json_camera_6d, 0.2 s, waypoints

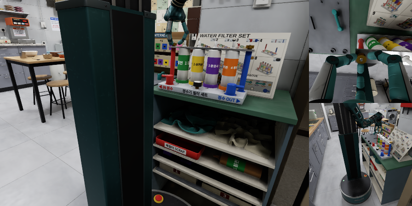R 90 -290 808, -2 94 35, 50 31 -81, 27, tips 0 -19 151, 25 14 148, -16 9 150. Base. Camera 983, 2 -94 -35
{"arm": {"position": [0.090, -0.290, 0.808], "rotation": [0.865, -0.154, 0.477, 0.501, 0.312, -0.808], "gripper": 0.027, "thumb": [0.000, -0.019, 0.151], "index": [0.025, 0.014, 0.148], "middle": [-0.016, 0.009, 0.150]}, "base": [0.000, 0.000, 0.000]}

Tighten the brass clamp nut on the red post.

{"arm": {"position": [0.092, -0.290, 0.808], "rotation": [0.866, -0.155, 0.475, 0.499, 0.312, -0.808], "gripper": 0.022, "thumb": [0.000, -0.014, 0.149], "index": [0.022, 0.012, 0.148], "middle": [-0.016, 0.009, 0.150]}, "base": [0.000, 0.000, 0.000]}
